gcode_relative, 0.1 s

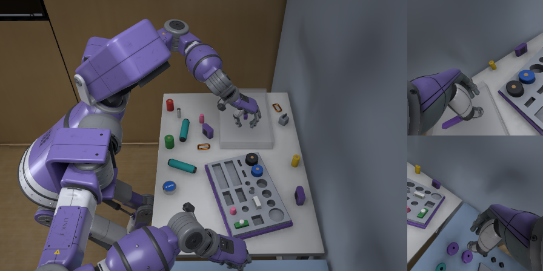R 420 -361 192, 0 0 -100, 100 0 0, 24, tips 15 27 124, 24 66 125, 6 66 125, -10 40 66. L 515 189 126, 0 0 -100, -100 -6 0, 30, tips 15 -25 124, 24 -69 125, 6 -70 125, -10 -40 66. Base. Camera 351 -761 1141, 1 66 -75, 100 -1 0

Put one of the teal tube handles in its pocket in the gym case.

T1 G91 G1 X0.0 Y0.0 Z0.0 A0.0 B0.0 C0.0 S23.9
T2 G91 G1 X1.9 Y24.1 Z-1.0 A0.0 B0.1 C-0.7 S29.7
